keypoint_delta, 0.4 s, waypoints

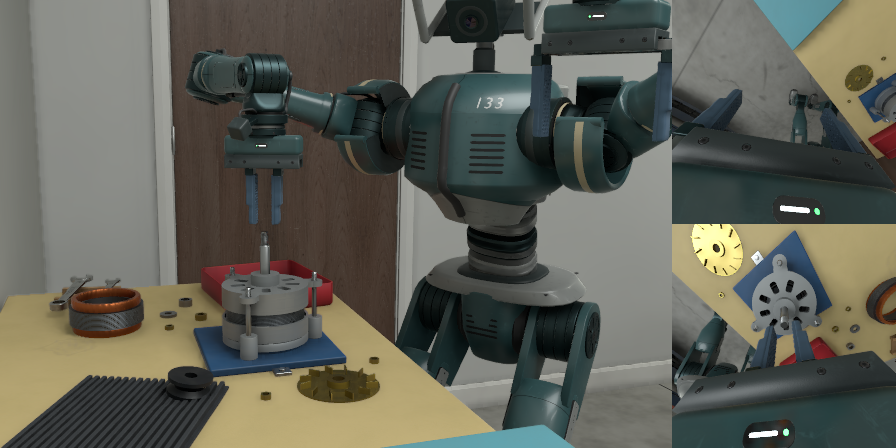R -106 172 1092, 0 100 -1, -100 0 9, 23. L 266 25 749, 0 100 0, -78 0 62, 110. Base. Camera 381, 0 17 99, 100 -1 0

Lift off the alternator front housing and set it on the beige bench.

R499592500535500496466500502 L500500500 B500500500
